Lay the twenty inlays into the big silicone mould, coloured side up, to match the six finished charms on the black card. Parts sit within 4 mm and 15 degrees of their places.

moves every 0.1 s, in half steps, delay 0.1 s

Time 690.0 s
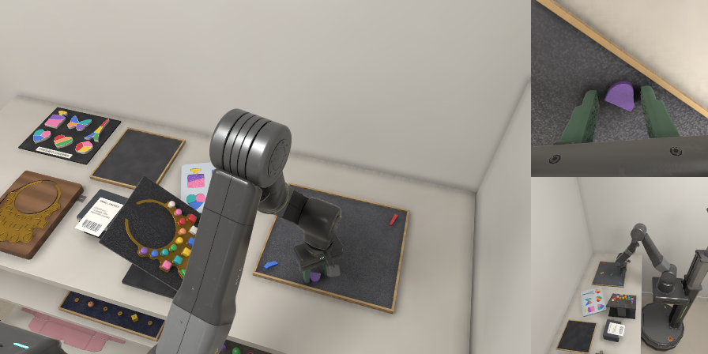C547 R531767410500600500407500463041e496627382

R497498499500500500484
hold
hold
hold
hold
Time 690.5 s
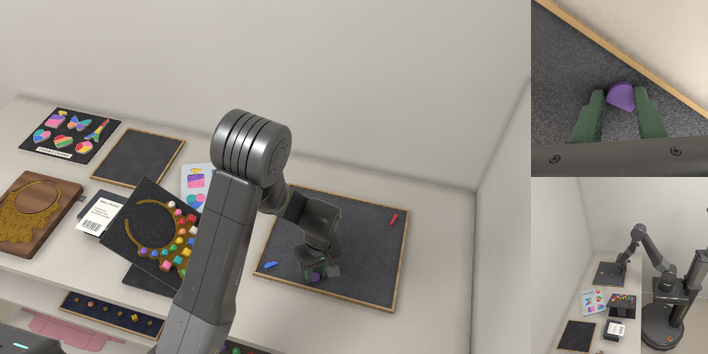C547 R531767410500600500407500463028e496627382

R499500498500500500495
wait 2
R498480501
R494462506
R473454534500496500500
R452456569500494500500
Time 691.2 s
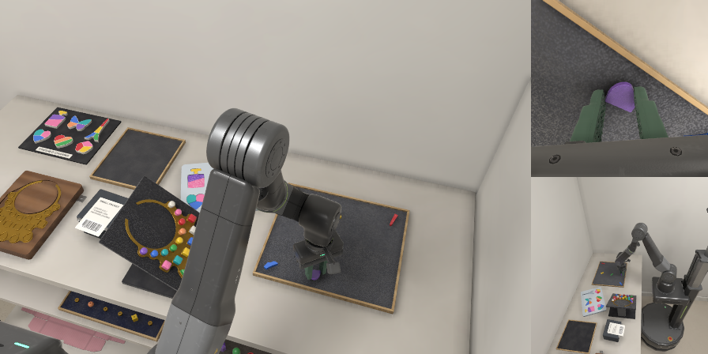C547 R531763410500600500407500463028e495625380

R437472593500492500500
R429488601500490500500
R427498604500488500500
R427500604503486501500
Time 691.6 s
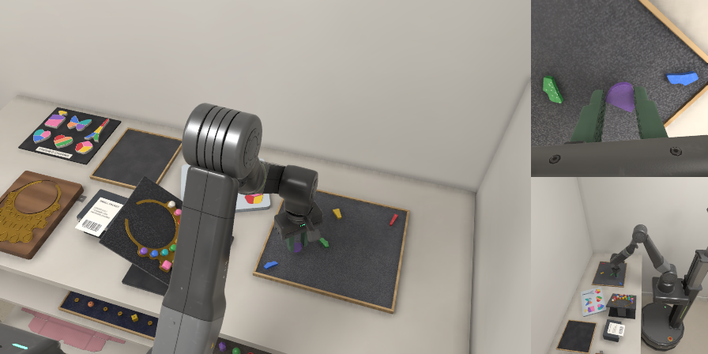C547 R518757429501600499410500457028e484625384

R427500604503486501500
R427498604501486502500
R428498606500486500500
R430500605502488499500
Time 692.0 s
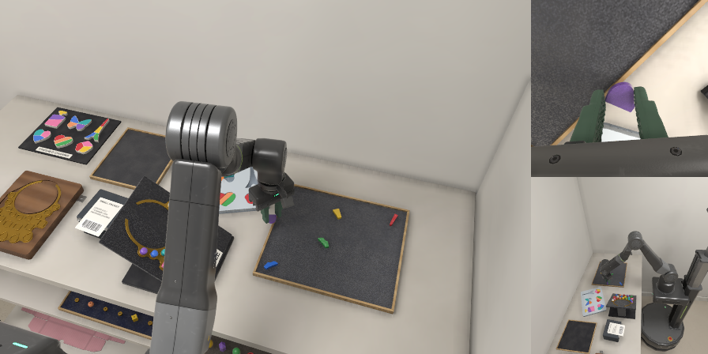C547 R502757453500600499415500448028e475632395

R429500603503488501500
R429498603501488502500
R429500603500488500500
R432504598502490499500
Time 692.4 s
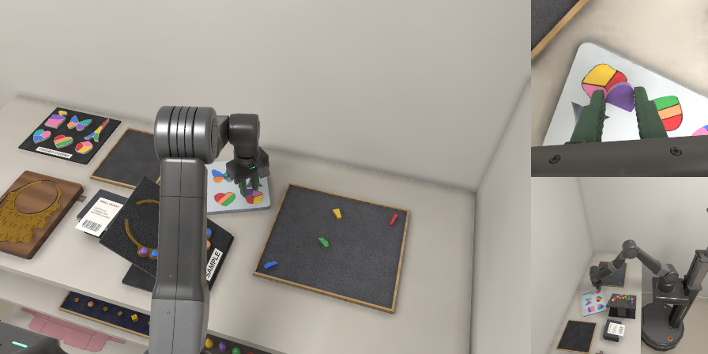C547 R486757476500600499420500440028e466642406

R444518582503492501500
R458530561
R478532532502498499500
R494526508
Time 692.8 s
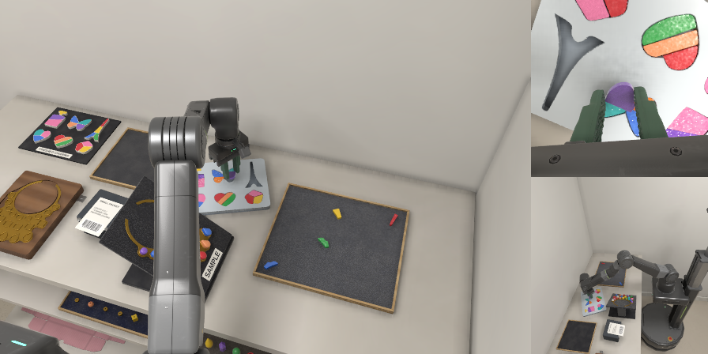C547 R474761495500600499424500435028e460657416

R501514497
hold
hold
hold
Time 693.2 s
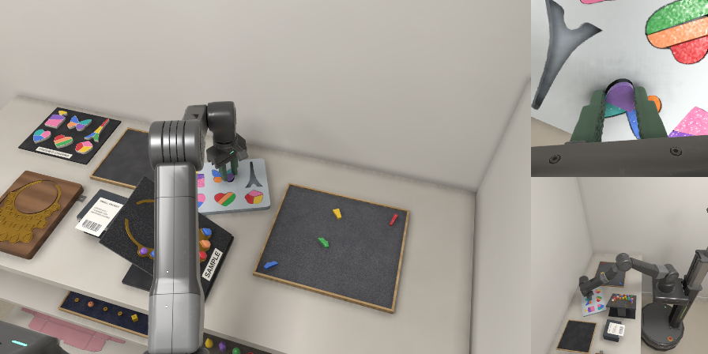C547 R473765496501600500424501435028e459660417

hold
R503496497
R505496496
hold
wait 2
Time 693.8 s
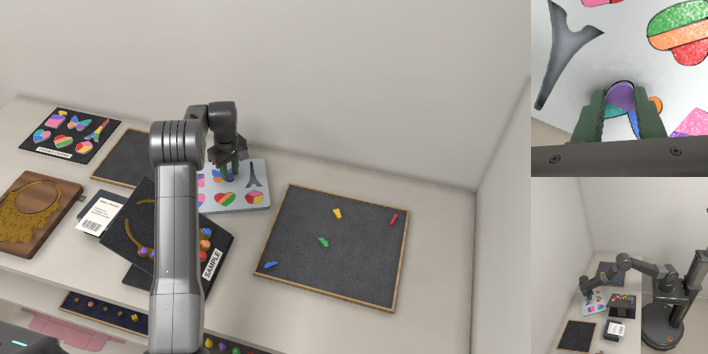C547 R473765496501600500424501435028e459659417

R499498498500498500500
hold
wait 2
R501506497
R501512497
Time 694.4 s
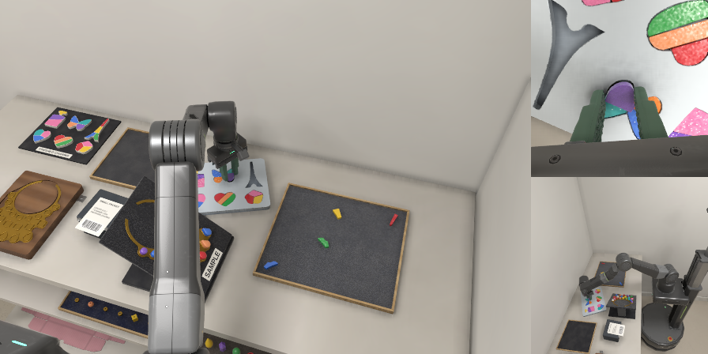C547 R473765496501600500425500434028e459659417

R501508497
hold
hold
R499498498500500500510
R499498498500500500509
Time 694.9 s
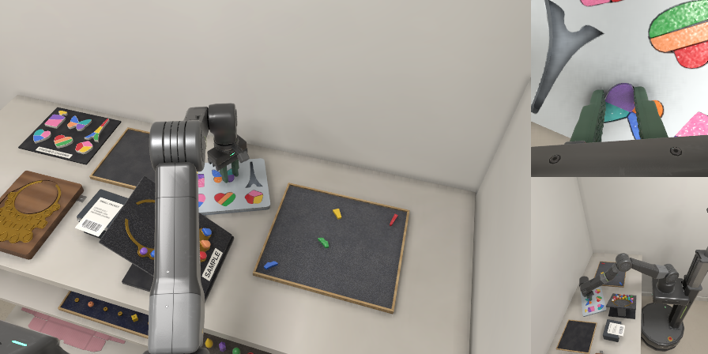C547 R473767496501600500425501434028e459660418

hold
R501498497
hold
hold
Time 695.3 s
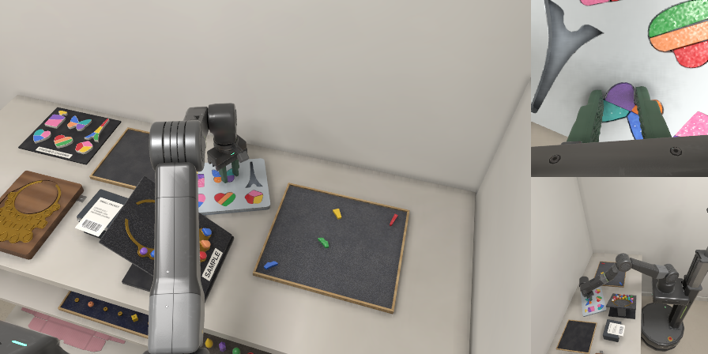C547 R473767496501600500425500434032e459660418

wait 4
R503480497500500500517
R511462495500498500500
R547458481
R586466465500496500500
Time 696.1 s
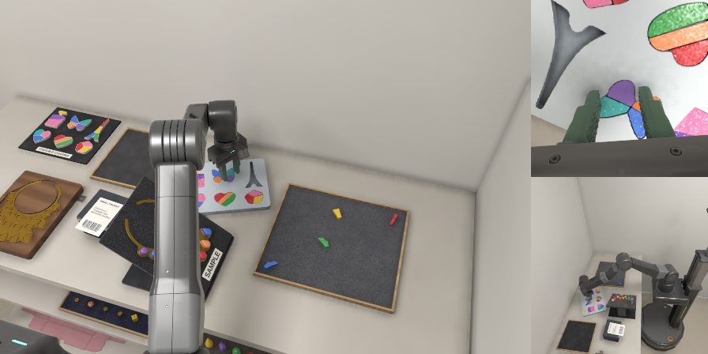C547 R474763496501600500425501434037e460658417

R610478458500492500500
R618492455500492500500
R620498455500492500500
R620498455500490500500
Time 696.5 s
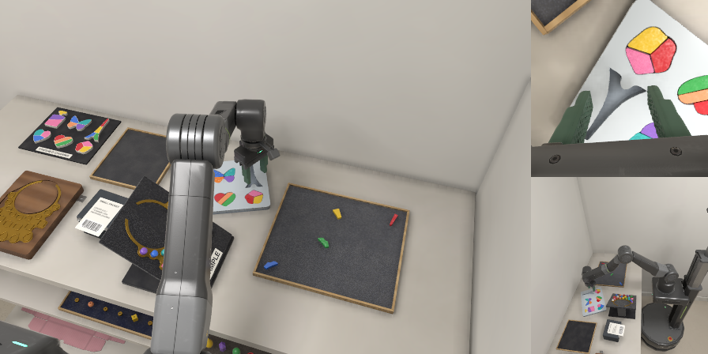C547 R496758488501600500428501430054e472652412

R619498453500490500500
R619498453500490500500
R620498455500488500500
R618498455500488500500
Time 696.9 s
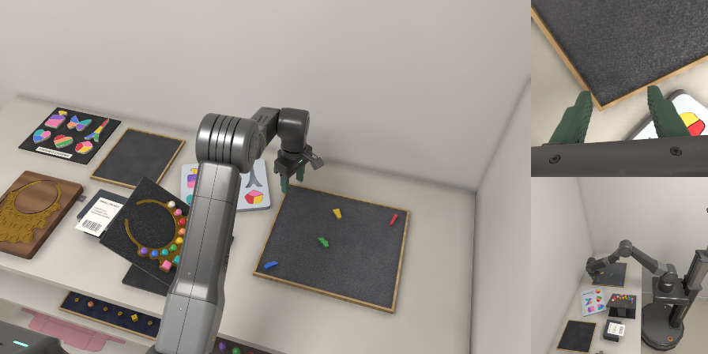C547 R523758478500600500434500425054e486650408

R618500455500490500500
R618498455499490498500
R617498453499490498500
R617498453500490500500
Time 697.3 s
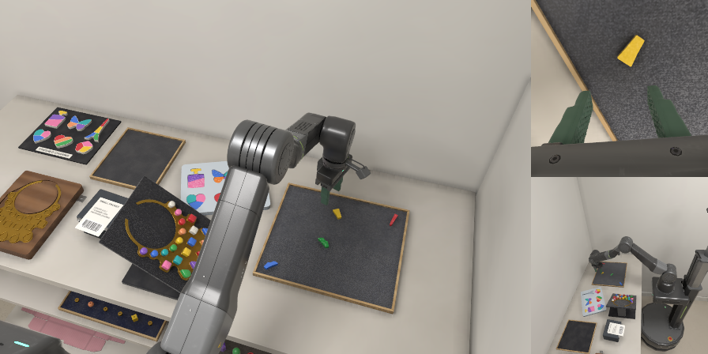C547 R549758468500600500441500420054e501653404

R618498455500492500500
R614500456500492500500
R599500461499494498500
R580502469499496498500
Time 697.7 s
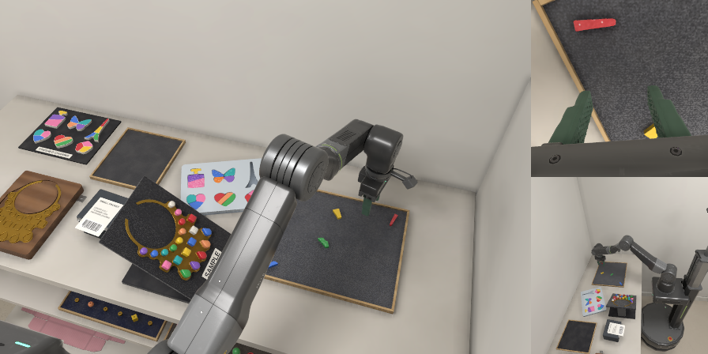C547 R576758459499600500446500416054e516659400

R552506480
R526510488
R509506495
hold
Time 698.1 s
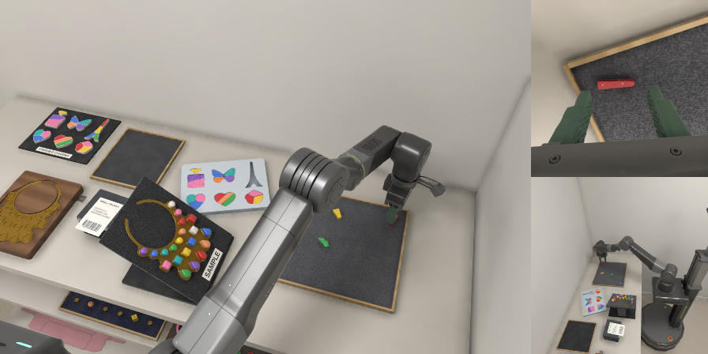C547 R589760454500600500448499415054e524665399

R497496499
hold
hold
hold
